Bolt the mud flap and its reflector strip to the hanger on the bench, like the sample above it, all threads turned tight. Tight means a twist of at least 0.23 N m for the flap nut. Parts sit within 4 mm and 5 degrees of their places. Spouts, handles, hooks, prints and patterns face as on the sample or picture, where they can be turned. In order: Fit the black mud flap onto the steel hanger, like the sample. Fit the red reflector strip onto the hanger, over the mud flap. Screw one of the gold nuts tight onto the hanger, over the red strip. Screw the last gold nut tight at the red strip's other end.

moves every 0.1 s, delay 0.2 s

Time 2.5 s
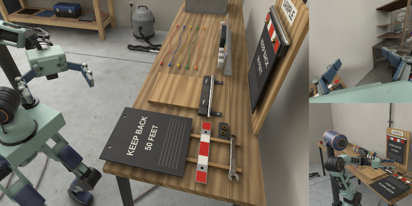C542 R442584357555507417417489445138e325548391

hold
B499501500
B497503500
B494507500
B490510500
B486514500
B483517500
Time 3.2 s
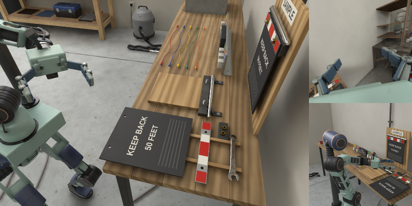C542 R441584360555507417417489445138e324548395

B481520501
B478522501
B476525500
B473528500
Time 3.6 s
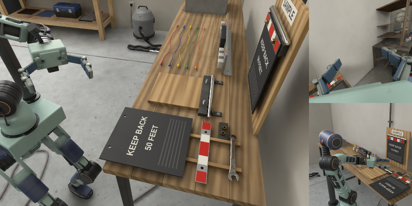C542 R438584370555507417417489445138e321548406

B471530500
B469532501
B467533501
B465535500
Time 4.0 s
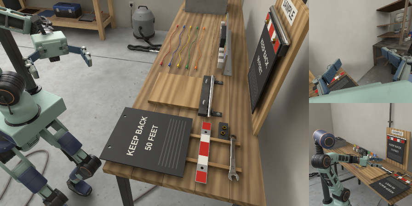C542 R434584387555507417417489445138e316548424

B464537500
B463538501
B463538501
B462539500
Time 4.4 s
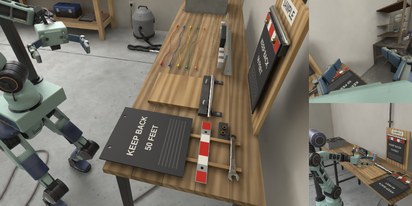C542 R428584409555507417417489445138e310548445

B462540500
B463539501
B462539501
B463538500
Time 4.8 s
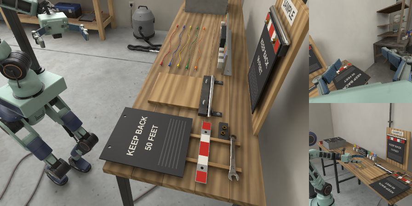C542 R422584431555507417417489445138e304548468

B464536500
B465535501
B467534501
B469532500
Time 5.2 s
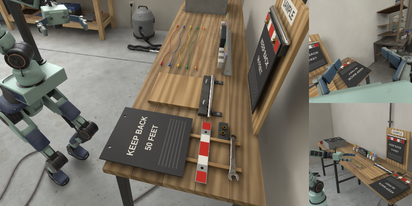C542 R416584453555507417418489444138e298548490

B471530500
B473528500
B476525501
B478522501
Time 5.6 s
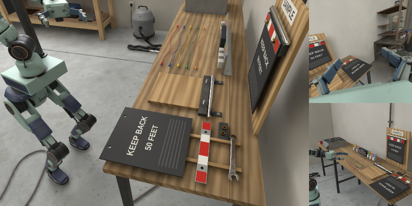C542 R410584472555507417418489444138e293548508

B481519500
B484516500
B487513500
B490510500
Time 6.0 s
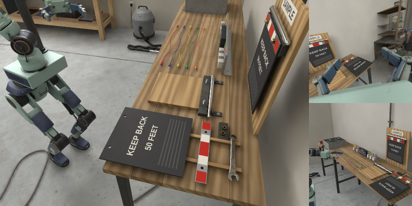C542 R407584485555507417418489444138e289548519

B494507500
B497503500
hold
hold
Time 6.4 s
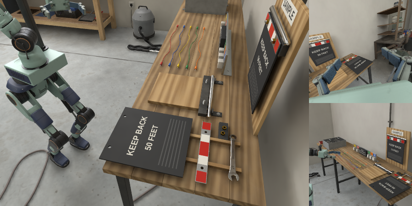C542 R405584490555507417418489444138e288548523

hold
hold
R500500500501500500460
R501502500503500499460
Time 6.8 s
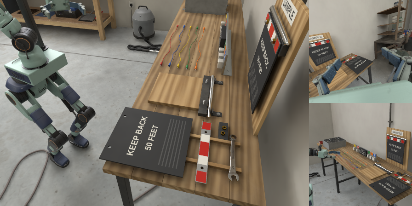C542 R405584490555508417418489444138e288548523

R503505499507501497460
R507509499514502494460
R510513498521503492460
R512517497528504489460
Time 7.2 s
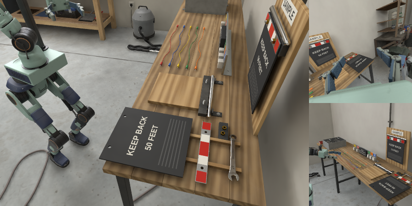C542 R407587490554515417417500445100e289547523

R514521497533505486460
R516522497535507485460
R516522497536508484461
R516522497535510483500
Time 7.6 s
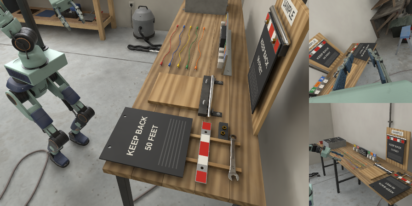C542 R414596489553546429417544466034e291547522

R514521496534511482500
R515522496534512482500e504499494
R514521496533513482500
R515521496532515482500
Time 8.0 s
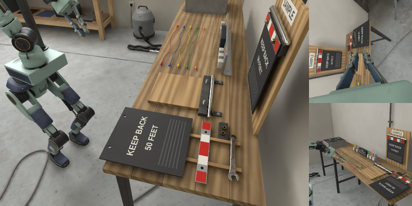C542 R420605487556563446428569505017e294546521

R515521495532517482500
R514521495531517482500
R514521495531518481500
R514521494530520482500
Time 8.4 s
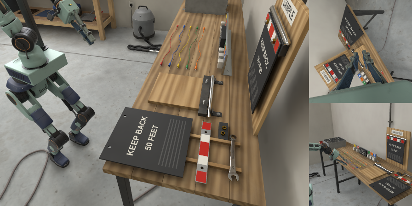C542 R426614485562569464454570555017e298545521

R513522494530521483500
R514522493529522482500
R514522492527523482500
R514523492525523482500
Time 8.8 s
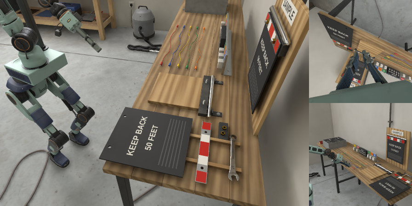C542 R432623482571566474494543590017e305543522

R514523493524524483500
R513523491524525483500
R513524489523525482500
R512525487522526481500
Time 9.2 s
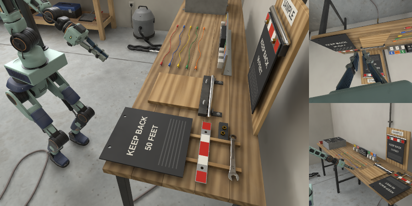C542 R439633479576557470535503594017e319541527

R512525486521527480500
R512524486520526479500
R511524485520526478500e550511489
R511524484519526476500
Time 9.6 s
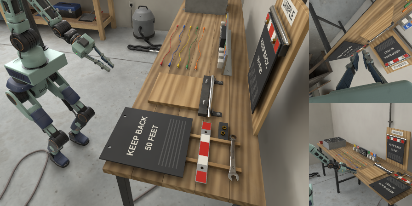C542 R444644473577546456562461568017e338543522

R511523484518526475500
R509523482517525473500
R509522483515524472500
R507522483513523471500
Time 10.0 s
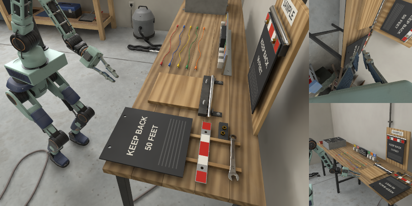C542 R449655465570532436556420522017e361551517

R506521483512522471500
R504516485510519474500
R503513488507515478500
R502509492504510484500
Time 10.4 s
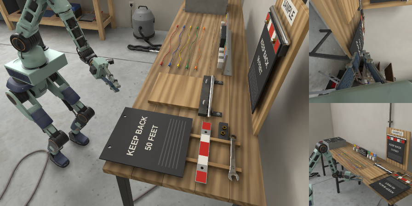C542 R451663458559519422525403495017e382566513

R502506495503506490500
R500502497502504495500
hold
hold
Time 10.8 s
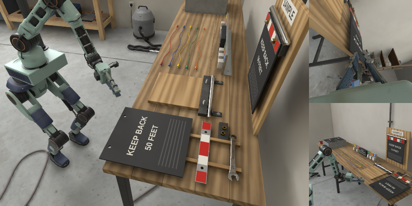C542 R452666456552514416507401488017e388572511

hold
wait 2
R502504498499500500500
R503509496497501499500
R505516492495502498500
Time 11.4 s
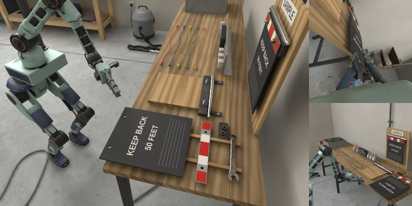C542 R452666456552514416507401488017e388573511

R507521489494503497500
R509525487494503497500
R510523486494503497500
R509516485495502498500
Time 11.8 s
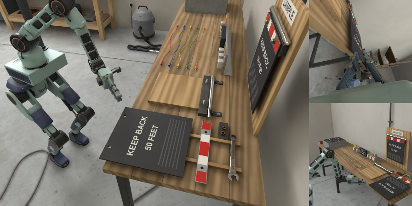C542 R454673452550506413504400495017e398587510

R508510484497501499500
R508504483499501499500
R508501483
R508500485
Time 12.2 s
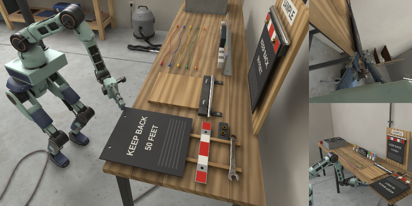C542 R458680445547499412501400501017e402596507

R507500486
R505500490
R503500494
hold
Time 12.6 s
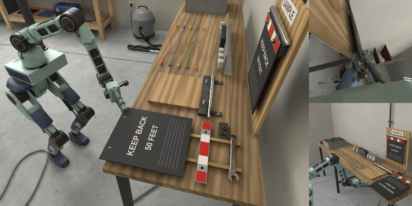C542 R462680439546499411500400501017e402597505

hold
R500500500500500500483
hold
hold
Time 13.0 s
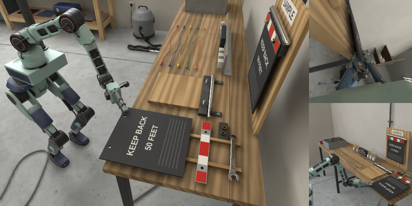C542 R462680438547499412500400501017e402597505

hold
hold
hold
hold
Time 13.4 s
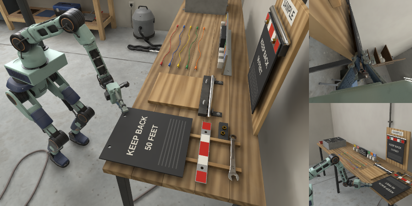C542 R462680438547499411500400501006e402597505

hold
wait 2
R500498500
hold
hold
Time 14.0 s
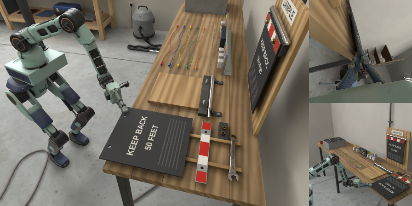C542 R463680438547499411500400501006e402597505

hold
R500496500499499500500
R500493500
R501488501498498499500
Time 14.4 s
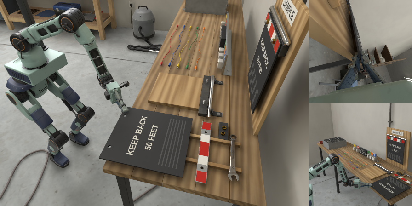C542 R462679437547500412501400501006e402596505

R501484501497496498500
R500482501496492497500
R500482500496490496500
R501486502496488497500
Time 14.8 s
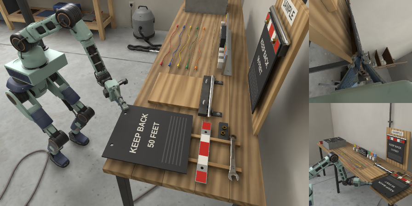C542 R463674438554501416502400500006e398590504

R500489503496487497500
R500491504496487496500
R500492503496487496500
R501492503497486496500
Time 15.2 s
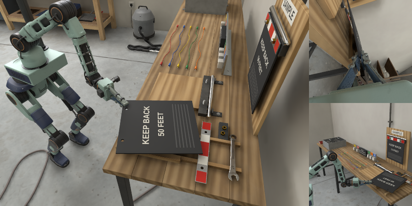C542 R463670439572499431501400502006e395586501

R501494504498485497500
R501496504498486497500
R502497504498486496500
R502499504498486496500
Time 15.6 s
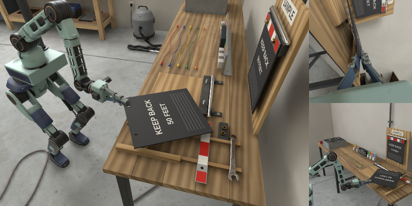C542 R463669441588499452500400502006e392584496

R502500504499485497500
R503500503499486497500e501513487
R503500504499486495500
R503501504500487494500
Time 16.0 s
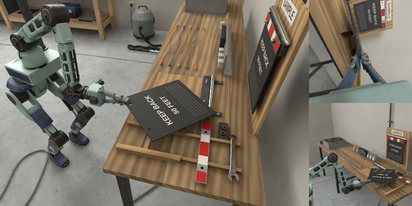C542 R464669443597500476500400502006e390587490

R502501503500487494500
R501500503500486495500
R501501504500485496500
R502500504500486496500
